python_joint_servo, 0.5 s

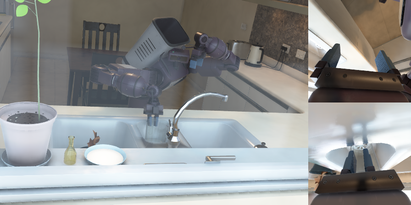R joints -41 71 80 125 80 -77 57, 471 -604 171, 24 -25 -94, 70 71 -1, 22. L joints 147 28 -45 110 -61 115 -55, 451 -81 411, 0 0 -100, 0 100 0, 94. Torso joints 55. Camera 1223 -2114 919, -42 84 -35, 86 49 14
right.servo_j([-0.709, 1.239, 1.394, 2.187, 1.388, -1.352, 1.002])
right.gripper.move(0.022)
left.servo_j([2.562, 0.491, -0.779, 1.920, -1.061, 2.011, -0.955])
left.gripper.move(0.094)
torso.move(0.055)

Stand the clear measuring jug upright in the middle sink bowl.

right.servo_j([-0.709, 1.239, 1.394, 2.187, 1.388, -1.353, 1.002])
right.gripper.move(0.056)
